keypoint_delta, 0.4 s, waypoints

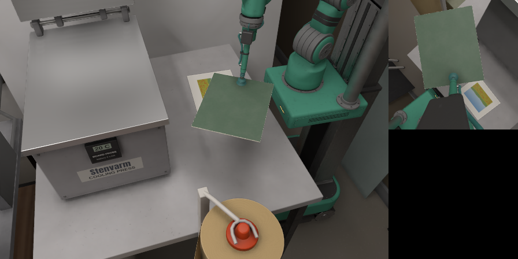R 139 734 819, -7 97 -21, -95 0 30, 0. Camera 990, -1 76 65, 100 2 0

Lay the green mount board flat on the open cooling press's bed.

R466417502492500500495501506
